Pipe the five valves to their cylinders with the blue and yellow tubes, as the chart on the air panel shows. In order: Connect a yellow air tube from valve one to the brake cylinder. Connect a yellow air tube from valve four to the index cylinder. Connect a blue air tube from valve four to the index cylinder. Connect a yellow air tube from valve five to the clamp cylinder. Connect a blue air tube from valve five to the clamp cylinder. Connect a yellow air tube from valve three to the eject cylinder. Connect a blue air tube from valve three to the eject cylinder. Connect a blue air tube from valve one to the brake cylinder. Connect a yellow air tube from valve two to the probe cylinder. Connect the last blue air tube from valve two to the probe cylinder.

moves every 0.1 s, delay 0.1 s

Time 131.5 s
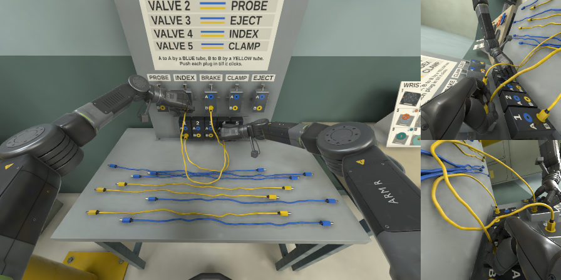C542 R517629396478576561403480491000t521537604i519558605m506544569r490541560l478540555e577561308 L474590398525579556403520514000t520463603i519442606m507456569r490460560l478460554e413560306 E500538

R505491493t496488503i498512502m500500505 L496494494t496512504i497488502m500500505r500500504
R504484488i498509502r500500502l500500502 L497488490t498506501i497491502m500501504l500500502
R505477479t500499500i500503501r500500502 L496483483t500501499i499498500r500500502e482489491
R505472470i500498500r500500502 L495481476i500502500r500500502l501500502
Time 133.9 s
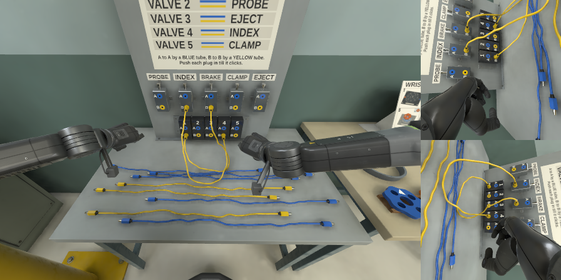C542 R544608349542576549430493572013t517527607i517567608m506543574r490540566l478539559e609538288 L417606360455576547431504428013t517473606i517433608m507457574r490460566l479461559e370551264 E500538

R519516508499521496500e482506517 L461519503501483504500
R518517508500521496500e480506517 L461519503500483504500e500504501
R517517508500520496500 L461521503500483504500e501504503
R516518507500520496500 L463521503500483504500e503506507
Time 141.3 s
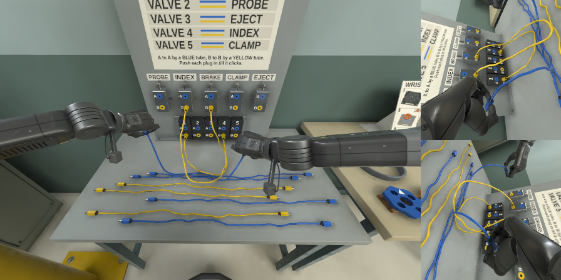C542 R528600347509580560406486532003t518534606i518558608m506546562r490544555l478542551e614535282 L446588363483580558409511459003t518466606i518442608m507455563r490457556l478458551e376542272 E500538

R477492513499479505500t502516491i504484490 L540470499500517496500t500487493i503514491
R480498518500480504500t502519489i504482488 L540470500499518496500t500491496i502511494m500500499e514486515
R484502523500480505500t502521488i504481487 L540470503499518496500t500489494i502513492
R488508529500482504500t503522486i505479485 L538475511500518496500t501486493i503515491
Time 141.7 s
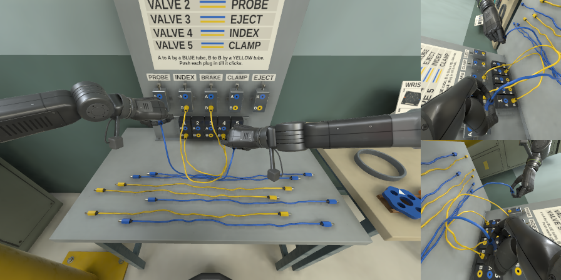C542 R520601356488580559402481506003t518534606i519558608m506546562r490544555l478542551e606528287 L462577364501581559403515481003t517466606i521442608m507455562r490457556l478458551e381537278 E500538

R492514536500487503500 L535483523500518496500t502484491i503516489m500500501
R494520542500493502500 L527492533499517496500t502482489i501518487
R496523546500497501500e468522528 L518499540499515496500t503480488i504520486
R497523546e473529525 L511504539500511497500
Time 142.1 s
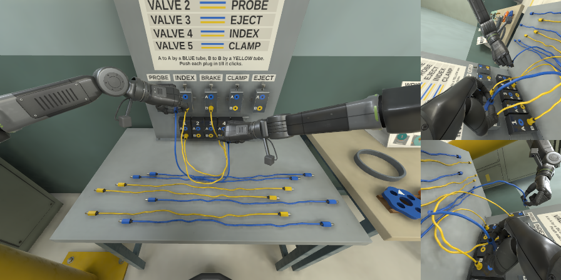C542 R518607370481580557402479497003t518534606i518558608m506546562r490544555l478542551e592529296 L472574375516581556402519500002t518466606i519442607m507455563r490457556l478458551e391544290 E500538

R497521542e477533522 L507505536501506498500
R498517537 L505503531
R499515531e480528514 L503502526
R499510526e484526511 L502500522t501482489i504518487
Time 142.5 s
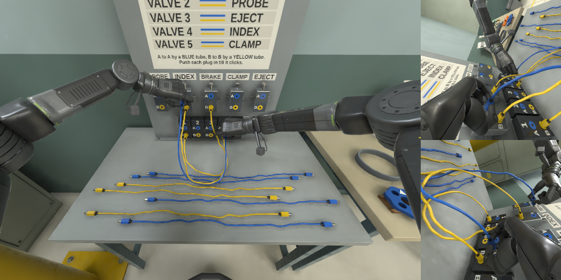C542 R516616386481580557402479497002t519534606i518558608m506546562r490544555l478542551e583540303 L474576389521580556402521506002t518466606i518442608m507455563r490457556l478458551e402549298 E500538

R500508520e489523507 L501499518t501486493i503515491m500500499r500500499l500500499
R501505513e492518506 L500500512t500491496i502511494m500500498r500499499
Rt502521487i505479486 Lt500493496i502510494m500500499
R500499500t501517491i504483490m500500499l500500499 Lt500492496
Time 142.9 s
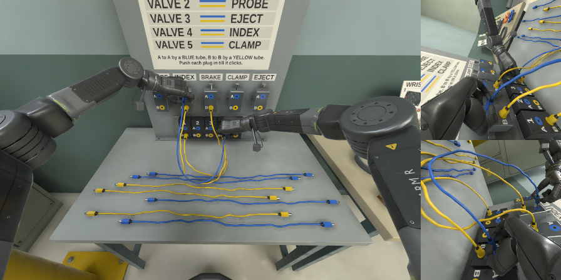C542 R516618391481580557402479497002t519534606i518558608m506546562r490544555l478542551e579546305 L474576393520580556402521506003t518466606i518442608m507455561r490456555l478458550e407550301 E500538

R500498499t501512494i503487493r500500499l500501499 Lm500500501r500501500l501500501
Rt500511495i502488494
Rl501500500
Rm500500501r500500501
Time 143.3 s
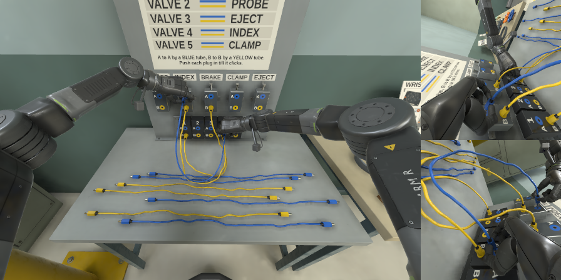C542 R516618391481580557402479497003t518534607i518558609m506546562r490543555l478542550e580546306 L474576393520580556402521505003t517466606i520442608m507455562r490457555l478458551e407550301 E500538

hold
L501499499
hold
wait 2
R500499503502499500500 L500499503501498500500
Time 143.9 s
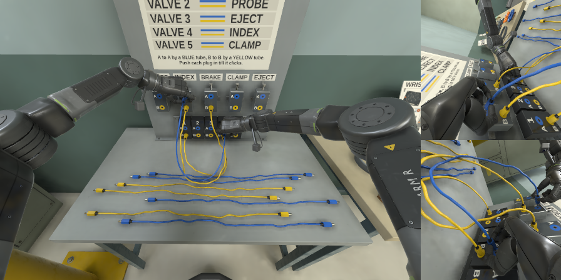C542 R516618391481580557402479497003t518534607i518558609m506546562r490543556l478542550e580546306 L475576393520580556402521505003t517466606i520442608m507455562r490457555l478458551e407550301 E500538

R500499506503499500500 L501500506501497500500
R500499506503499500500 L501500506501497500500
R501499504e500510501 L501499504
R500499503 L500498503
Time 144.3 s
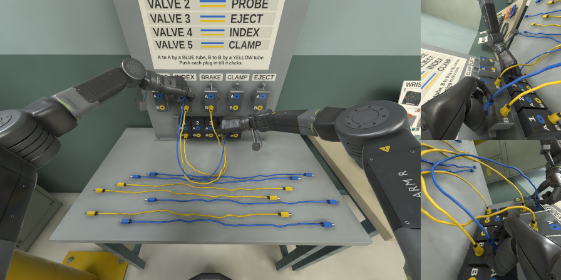C542 R516618394480578560402479495003t518534607i518558609m506546563r490543556l478542550e579549306 L475576396519580558402521502003t517466606i520442608m507455562r490457555l478458551e408550302 E500538

R501498503 L500498502
R501498504500499500500 L500499503500501500500
R502498505501498500500e495510503 L500499504
R502499507t502514492i503486492l500500501e495512502 L499499506500502500500t502491495l500501500
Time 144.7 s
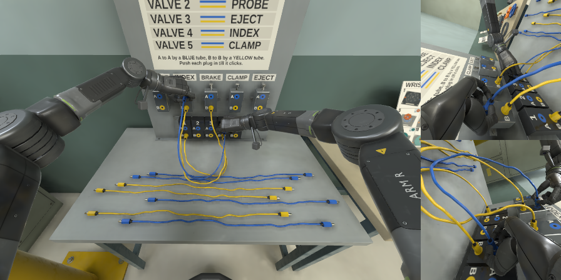C542 R516618396480578559402479493003t518534607i518558609m506546563r490543556l478542550e578551307 L475576398519580557402521503003t518466606i520442608m507455562r490457555l478458551e411550304 E500538

R503498507501499500500t502516490i504485490e495510503 L499499507t502488494i501512492
R502498506t502519489i504483489e495507503 L499500506501501500500t501486493i501514491
R502499504500500500500t502520488i505481488 Lt501484491i502516489
Rt502522486i505479486 Lt501482490i503518488
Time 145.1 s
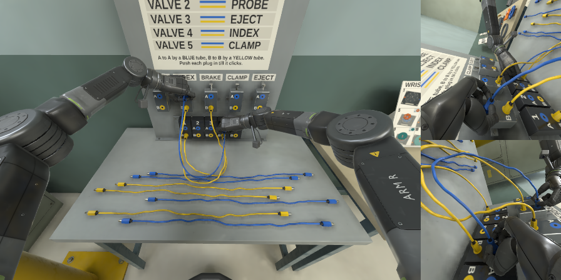C542 R516618397479578559403479492003t519534606i518558608m506546563r490543556l478542551e577554308 L475576399520579558402521505002t519466605i521442607m507455562r490457555l478458551e413551305 E500538

Rt502523486i505478485 L499500502t501480489i502520487
R503498503
hold
Li504520486
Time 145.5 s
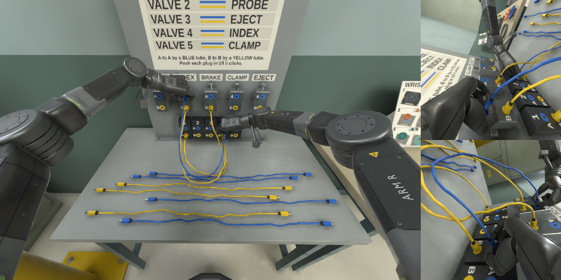C542 R516618397478578559403479492002t519534606i518558608m506546563r490543556l478542551e577554308 L475576399520579558402521506002t519466605i519442607m507455562r490457555l478458550e413551305 E500538

Rt500512494i502488494 L498499502t501490495i502511494
R502499501t499500500i500499500 L498498502t500501500i500501500
Rt500499500i500501500 L498498501i500499500
R502498500t500498500i500501500 L499498499t499502500i499498500
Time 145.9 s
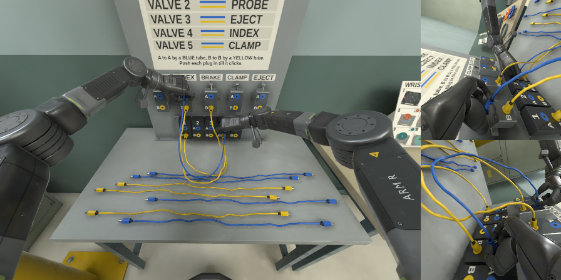C542 R517618397479578559402479492004t519533607i518559609m506546563r490543556l478542551e577554308 L475576399520579558402521505004t520467605i519440608m507455562r490457555l478458550e413551305 E500538

R501498497t500498501i500501500 L499498496t499502500
R501498491t500497501i500502499 L499498491
R500498486t500498499 L500498487
R500498485t500500499 L500498485t500499500e488496494
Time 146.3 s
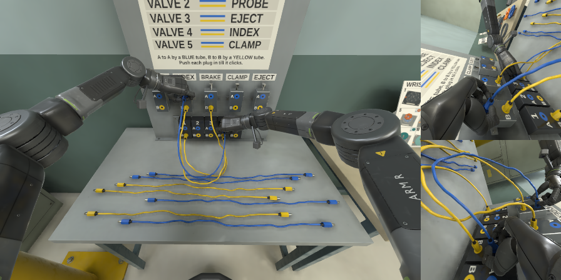C542 R517618394479577560402479492009t519530607i518562608m506546563r490543556l478542551e580552306 L474576396520579558402521505007t519469605i519439608m507455562r490457555l478458550e409550302 E500538

R500498488 L500498488
Rt499501500i500501500m500499504r500498503l501498502 Li500499500m500501502r500501502l500501501
Rm500499506r500499503l500499502 Lt499500500i499498500m500501506r500501504l501503503
Rt499500500m500500506r500498506l500499504 Ll500501504
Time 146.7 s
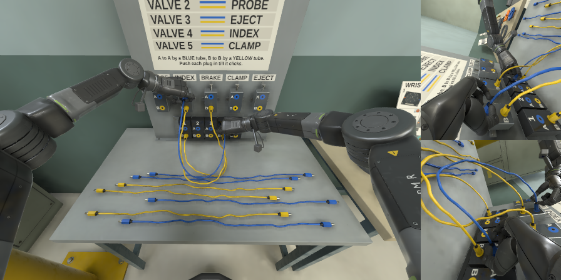C542 R517618392479577560402479492008t519531606i518563608m506544567r490542559l478541553e583551305 L474576394520579558402521505006t518468605i518438607m507456566r490458558l478461553e407550302 E500538

Rt499500500m500500506r500499504l500499503 Lt499501501m500500506r500501506l501501503
Rm500499505l501498504 Lm500500506l501500505
Rm500500502r500500502l501499503 Lm500501505r500500504
R500498498m500500502r500500502l501499503 L500498498r500500502l500500504
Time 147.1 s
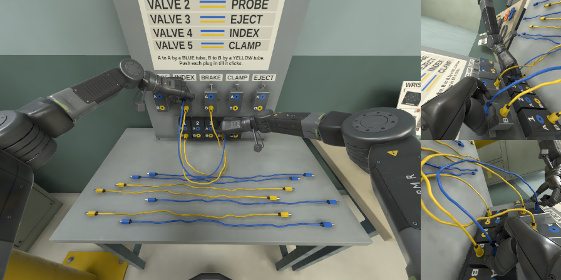C542 R517618392479578560402479492008t518531606i518563608m506544572r490541563l478539557e583551305 L474576394520579558402521505007t518469606i518437608m507456573r490459563l479461557e407550301 E500538

Rr500500502 L500498498r500500502l500500502
Rr500500502l500500502
Lr500501501
Rr500499501 Lr500501501
Rr500499501 Lm500500501
Rt500503500i500497500 Lt500497500i500502500
Rt499505500i500495500 L501499499t500495500i500505500
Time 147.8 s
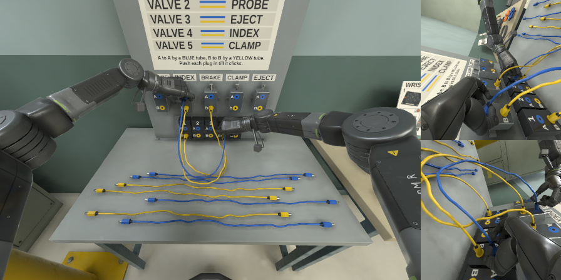C542 R517618392479578560402479492005t518533606i518562608m506544574r490540566l478539560e583551305 L474576394520579558402521505005t518467606i518438608m507457574r490460566l478461559e407550301 E500538

R499498498t500504500
Ri501495500 Li501505500
R499498499t500501500i501495500 Li501505500
R500498502t500497500i501495500 L501499501t500499500i501505500
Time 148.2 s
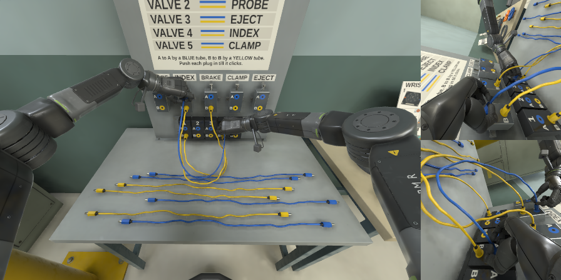C542 R516617392479578560402479492000t518535606i519556608m506544574r490540566l478539560e583551305 L474576394520579558402521505000t518464607i519444608m507457574r490460566l478461559e407550301 E500538

R501498506i501495500 L500499504t500499498i500503498
R502499509t501507496i501492495m500499499r500500499l501500499 L499500508t501489493i502511493m500500498r500499498l501500498
R503499511t501517491i503486489m500500497r500500497l501500497 L498500510t502481488i504518487m500500497r500500497
R504499513t501524486i504481484 L497501512t502478486i505520485m500500497r500500497l501500497
